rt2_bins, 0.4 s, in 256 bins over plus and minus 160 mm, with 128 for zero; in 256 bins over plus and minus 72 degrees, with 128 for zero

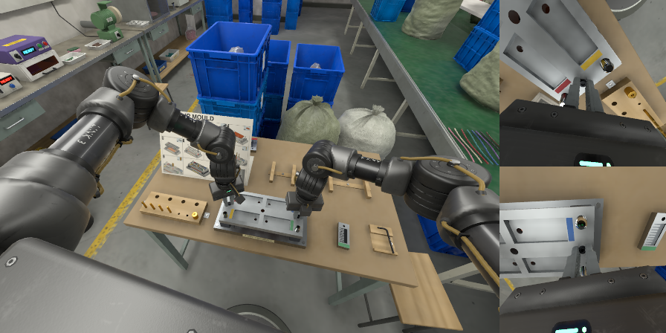R 501 -48 98, 0 0 -100, 27 -96 0, 12. L 481 212 98, 0 0 -100, -62 78 0, 12. Base. Camera 125 23 758, 63 19 -75, 29 -96 0

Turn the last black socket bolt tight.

0 129 129 128 128 128 184 193 128 127 128 128 128 184 192 128 128 128
